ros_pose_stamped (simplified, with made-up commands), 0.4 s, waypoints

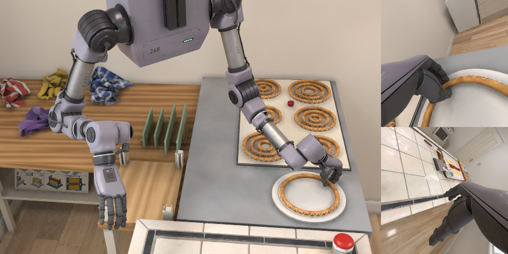R 360 -379 252, 0 -29 -96, 100 0 0, 96, tips 15 -12 123, 26 105 124, 5 106 125, -16 106 122, -40 102 103. L 446 421 27, 0 0 -100, -1 -100 0, 20, tips 15 -29 124, 22 -64 125, 5 -65 125, -11 -41 64, -27 -38 57. Base. Camera 1325 -679 1253, -70 41 -59, 53 85 -3
right_pose: {position: {x: 0.3604, y: -0.3791, z: 0.2521}, orientation: {x: 0.699, y: 0.700, z: -0.104, w: 0.105}}
right_gripper: {position: 0.0960}
right_thumb: {thumb_x: 0.0150, thumb_y: -0.0121, thumb_z: 0.1230}
right_index: {index_x: 0.0259, index_y: 0.1055, index_z: 0.1244}
right_middle: {middle_x: 0.0050, middle_y: 0.1064, middle_z: 0.1253}
right_ring: {ring_x: -0.0161, ring_y: 0.1062, ring_z: 0.1217}
right_little: {little_x: -0.0397, little_y: 0.1020, little_z: 0.1032}
left_pose: {position: {x: 0.4464, y: 0.4209, z: 0.0268}, orientation: {x: 1.000, y: -0.006, z: 0.001, w: 0.000}}
left_gripper: {position: 0.0201}
left_thumb: {thumb_x: 0.0153, thumb_y: -0.0295, thumb_z: 0.1238}
left_index: {index_x: 0.0220, index_y: -0.0643, index_z: 0.1254}
left_middle: {middle_x: 0.0050, middle_y: -0.0648, middle_z: 0.1253}
left_ring: {ring_x: -0.0114, ring_y: -0.0407, ring_z: 0.0637}
left_little: {little_x: -0.0272, little_y: -0.0382, little_z: 0.0574}
base: {forward: 0.0000, left: 0.0000, turn_left: 0.000}

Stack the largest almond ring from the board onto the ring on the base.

right_thumb: {thumb_x: 0.0150, thumb_y: -0.0120, thumb_z: 0.1231}
right_index: {index_x: 0.0259, index_y: 0.1054, index_z: 0.1244}
right_middle: {middle_x: 0.0050, middle_y: 0.1063, middle_z: 0.1253}
right_ring: {ring_x: -0.0161, ring_y: 0.1062, ring_z: 0.1218}
left_pose: {position: {x: 0.4456, y: 0.4215, z: 0.0405}, orientation: {x: 1.000, y: -0.006, z: 0.001, w: 0.000}}
left_gripper: {position: 0.0200}
left_thumb: {thumb_x: 0.0153, thumb_y: -0.0294, thumb_z: 0.1248}
left_index: {index_x: 0.0220, index_y: -0.0645, index_z: 0.1255}
left_middle: {middle_x: 0.0050, middle_y: -0.0647, middle_z: 0.1254}
left_ring: {ring_x: -0.0116, ring_y: -0.0408, ring_z: 0.0653}
left_little: {little_x: -0.0271, little_y: -0.0377, little_z: 0.0597}
base: {forward: -0.0001, left: -0.0001, turn_left: 0.000}
